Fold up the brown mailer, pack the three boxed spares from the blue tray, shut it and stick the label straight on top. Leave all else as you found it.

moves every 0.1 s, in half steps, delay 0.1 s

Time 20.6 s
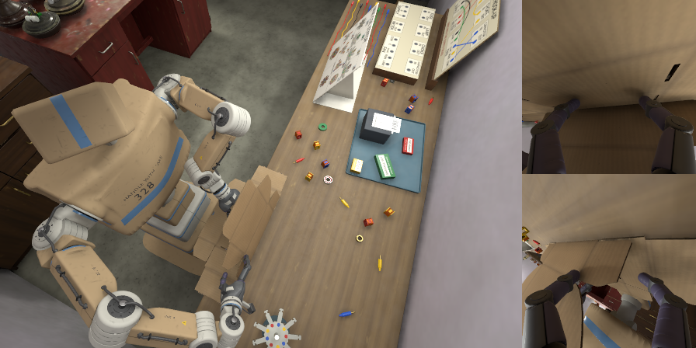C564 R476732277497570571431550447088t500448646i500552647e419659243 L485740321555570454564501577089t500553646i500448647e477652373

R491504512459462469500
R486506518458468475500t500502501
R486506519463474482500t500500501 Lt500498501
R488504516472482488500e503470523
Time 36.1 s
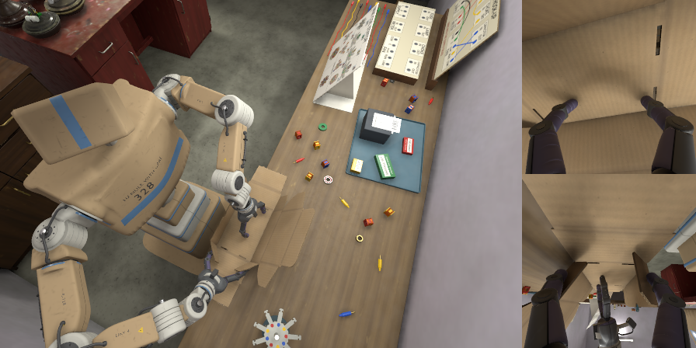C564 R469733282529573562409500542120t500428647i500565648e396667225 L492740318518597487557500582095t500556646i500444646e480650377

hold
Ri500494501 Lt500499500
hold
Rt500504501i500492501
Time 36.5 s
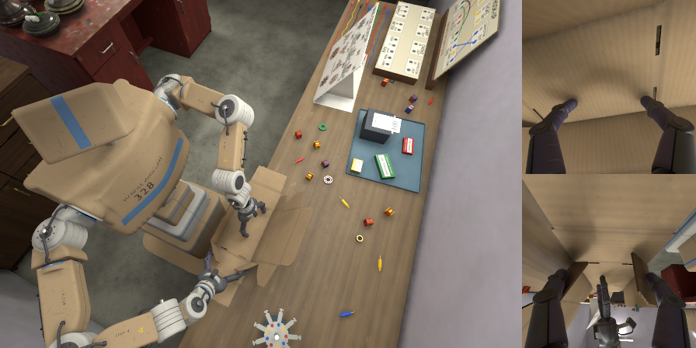C564 R469733282529573562409500542118t500429648i500564648e396667225 L492740318518597487557501582095t500556646i500444646e480650377

R500498502t500509502i500486502 Li500500501
Ri500486502
R498498500t500509501i500486501 Lt500499501
R498498498t500508500i500488500
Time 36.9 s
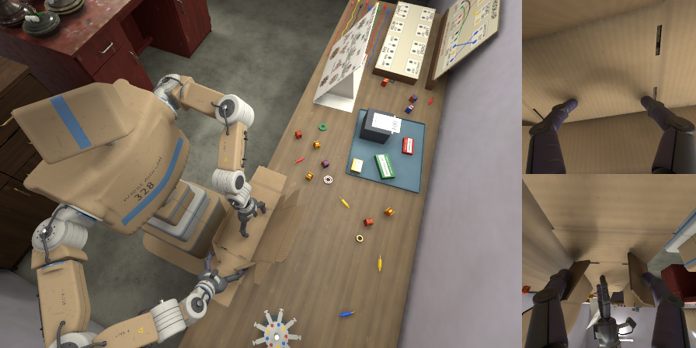C564 R469733282529573562409500542107t500434649i500558649e396667225 L492740318518597487557501582095t500556646i500444646e480650378

R498498498t500508500i500490500
R500498498t500509499i500490499
Rt500510499i500489499
Rt500506499i500492499
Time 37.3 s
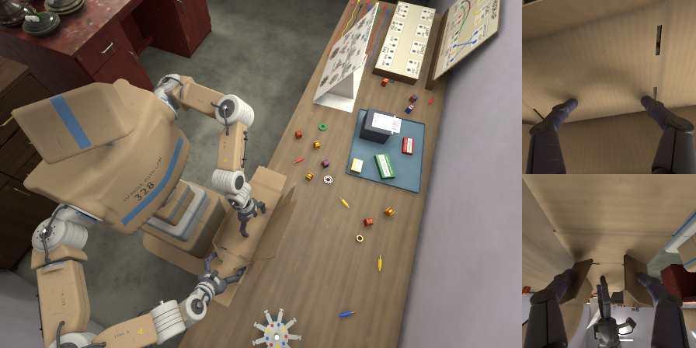C564 R469733281529573562409500542091t500442648i500550649e395667225 L492740318518597487557501582095t500556646i500445647e480650377

Rt500505499i500495499 Lt500498501
Rt500504499
Rt500505499i500498499
hold
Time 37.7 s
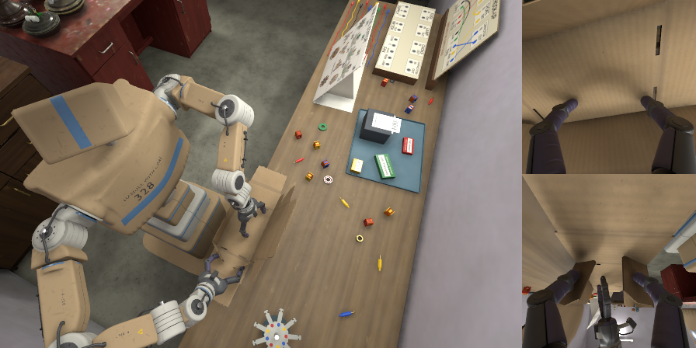C564 R469733281529573562409500542081t500447647i500545648e395667225 L492740318518597487557501582095t500556646i500444647e480650377

hold
Rt500502500
Rt500501500i500499500
R500496508
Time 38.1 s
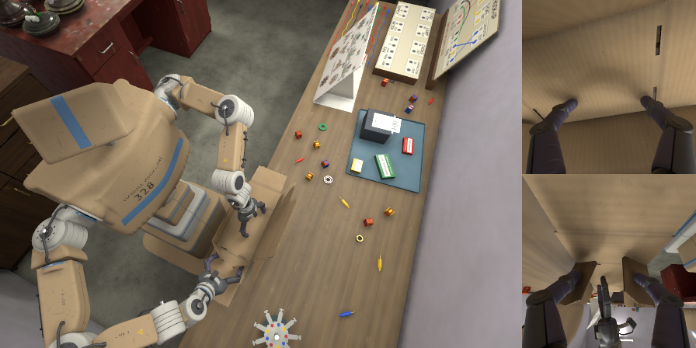C564 R469733281529573562409500542080t500449646i500545647e395667225 L492740318518597487557501582095t500556646i500444647e480650377

R505496517t500499500i500501500
R511494527t500497500i500503500e521494508
R513494533t500494500i500506500
R515496538t500485500i500518500 Lt500498500
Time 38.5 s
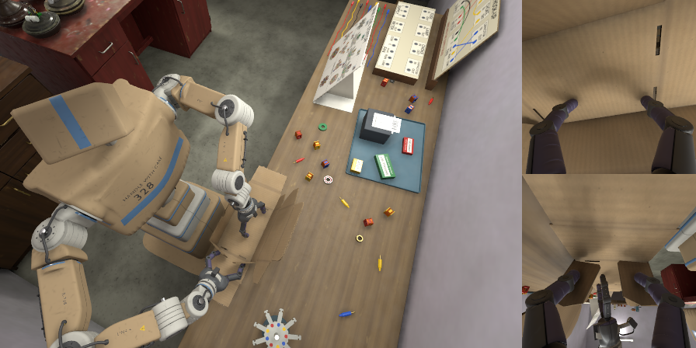C564 R470733284529573562409500542084t500447646i500547647e397666225 L492740318518597487557501582095t500556646i500445647e480650377

R514500540t500483499i500520499
R514500540t500486498i500518498
R512500539t500492498i500512498
R510502539
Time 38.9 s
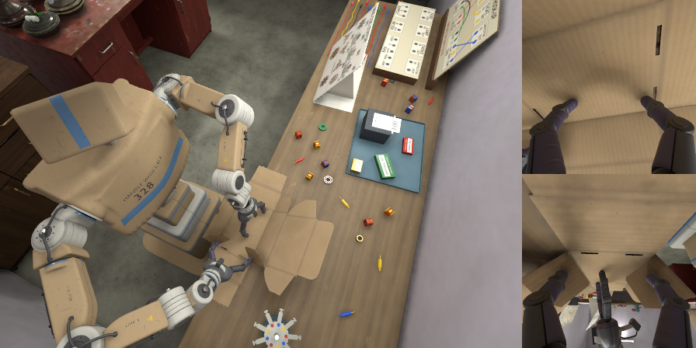C564 R473733291529573562409500542121t500429645i500566646e401666228 L492740318518597487557501582095t500556646i500444647e480650377

R509508537t500501500i500503499
R506518530t500511502i500495502
R503524523t500522503i500478504
R503524517t500529503i500463504
